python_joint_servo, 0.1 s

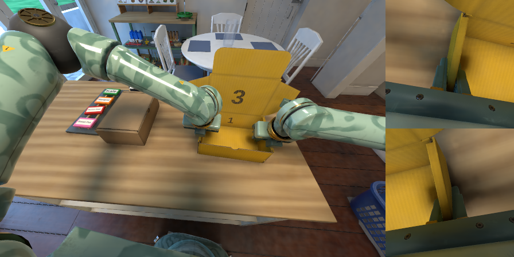R joints 103 48 -99 123 87 -91 105, 526 -182 22, 39 1 -92, 3 -100 0, 9. L joints 120 16 -114 113 95 -83 127, 517 37 37, 40 0 -92, 2 -100 1, 10. Torso joints 194. Base. Camera 208 15 420, 62 12 -77, 19 -98 0
right.servo_j([1.797, 0.831, -1.722, 2.138, 1.526, -1.595, 1.834])
right.gripper.move(0.009)
left.servo_j([2.100, 0.282, -1.988, 1.964, 1.658, -1.442, 2.208])
left.gripper.move(0.010)
torso.move(0.194)
base.move(0.000, 0.000, 0.000)

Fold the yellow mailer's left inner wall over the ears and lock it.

right.servo_j([1.778, 0.825, -1.725, 2.129, 1.481, -1.581, 1.833])
right.gripper.move(0.008)
left.servo_j([2.064, 0.273, -2.003, 1.949, 1.615, -1.428, 2.213])
left.gripper.move(0.009)
